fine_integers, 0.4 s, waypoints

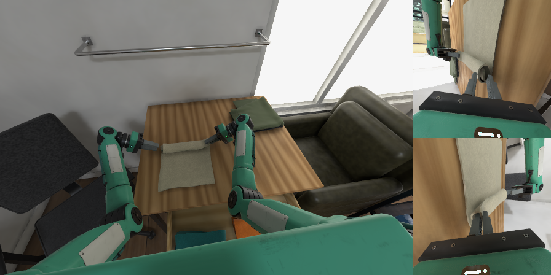R 651 -95 835, -1 86 -51, -9 51 86, 5. L 649 167 847, 0 -86 -51, 10 51 -85, 24. Base. Head -9 49. Camera 134 -12 1476, 65 -10 -75, -15 -99 0
65138,-9476,83515,-1256,26972,15372,477,64941,16658,84730,1311,26842,-15229,2351,0,0,0,-1487,8507

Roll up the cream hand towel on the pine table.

65058,-9453,83538,-1054,27045,15370,0,64911,16460,83930,591,27194,-15336,2351,-20,3,0,-1473,8493
